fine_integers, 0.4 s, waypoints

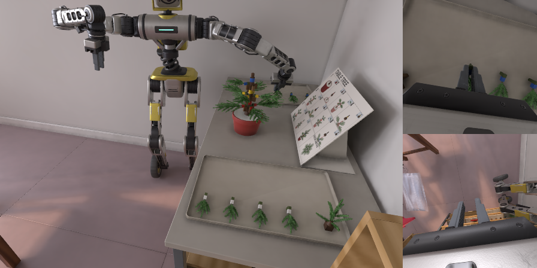R 396 -251 1050, -2 -16 -99, -99 12 0, 25. L 69 627 836, -55 -2 -83, 2 100 -3, 8. Base. Camera 1374 242 1376, -83 -4 -56, -5 100 1
39579,-25146,105016,20051,-22510,1642,2518,6943,62659,83566,-339,-25576,331,819,0,0,0

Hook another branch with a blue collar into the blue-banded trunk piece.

39583,-25160,105018,20065,-22519,1608,2518,12405,59997,92433,4541,-26332,-361,19,-1,-6,0
